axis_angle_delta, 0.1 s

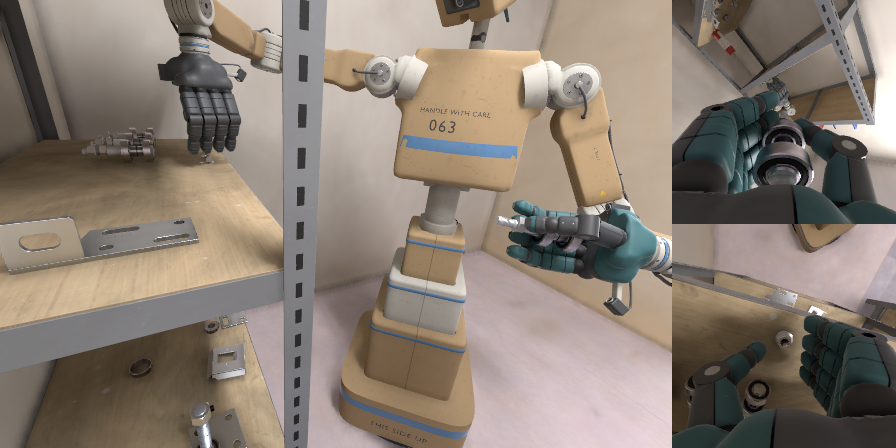R 403 -589 521, 1 2 -100, 49 87 2, 52, tips 0 -40 180, 43 38 183, 14 38 183, -14 38 183, -43 38 183. L 451 121 448, 11 -99 9, 81 14 57, 18, tips 0 26 178, 43 -18 184, 14 -18 184, -14 -18 184, -43 -18 184. Camera 1021 -76 648, -88 -25 -40, -30 95 7

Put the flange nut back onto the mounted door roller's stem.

right position: 0.1 -0.2 -0.1; rotation: -0.88 -0.48 0.01 0.6; gripper: 5.3; thumb: 0.0 0.0 0.0; index: 0.0 0.0 0.0; middle: 0.0 0.0 0.0; ring: 0.0 0.0 0.0; little: 0.0 0.0 0.0
left position: 0.0 0.0 0.1; rotation: 0.97 0.09 -0.21 0.1; gripper: 0.3; thumb: 0.0 -0.9 -0.3; index: 0.0 0.7 -0.2; middle: 0.0 0.5 -0.1; ring: 0.0 0.5 -0.1; little: 0.0 0.7 -0.2
